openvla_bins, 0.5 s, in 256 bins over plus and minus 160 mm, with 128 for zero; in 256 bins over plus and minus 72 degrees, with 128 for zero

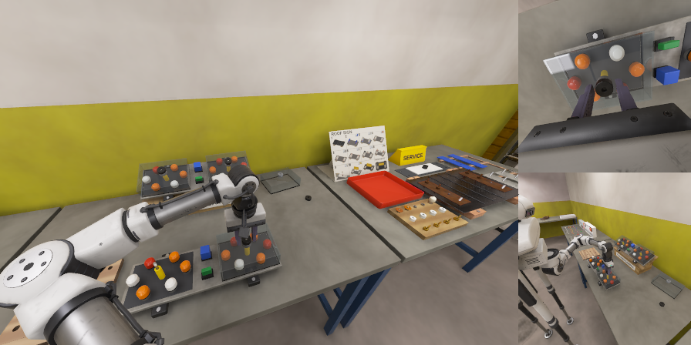R -41 210 548, -1 85 53, -96 15 -24, 39. Base. Camera 582, 0 -85 -53

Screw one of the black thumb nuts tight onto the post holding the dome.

128 128 128 129 42 74 89 128 128 128
